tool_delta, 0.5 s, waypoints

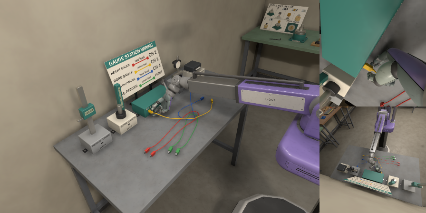R -93 817 1100, -81 16 -57, 7 98 17, 25, tips 16 42 121, 20 80 124, 6 85 126, -8 25 74, -19 28 73. Base. Camera 1720, -4 58 81, 100 6 0

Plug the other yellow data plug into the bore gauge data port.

R474487323444511512497t499500500i500501500m500493498r500500502l503500499
